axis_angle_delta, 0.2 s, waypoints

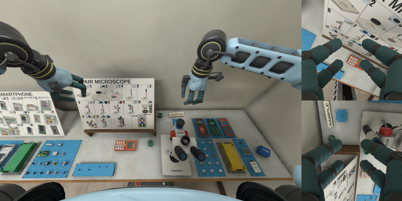R 424 -169 1122, 0 0 -100, -100 -6 0, 26, tips 19 -21 131, 19 21 131, -19 21 131, -19 -21 131. L 415 303 1165, 30 3 -95, 48 -87 12, 28, tips 19 22 131, 19 -22 131, -19 -22 131, -19 22 131. Base. Head 0 50. Camera 130 1 1459, 64 0 -77, 0 -100 0

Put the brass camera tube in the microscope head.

right position: 0.0 0.0 0.0; rotation: 0.52 0.85 0.01 0.1; gripper: 2.5; thumb: 0.0 0.0 0.0; index: 0.0 0.0 0.0; middle: 0.0 0.1 0.0; ring: 0.0 0.0 0.0
left position: 1.2 3.8 0.2; rotation: -0.32 0.07 0.95 22.2; thumb: 0.0 0.0 0.0; index: 0.0 0.0 0.0; middle: 0.0 0.0 0.0; ring: 0.0 0.0 0.0
base: 0.0 0.0 0.0
head: -0.1 0.0
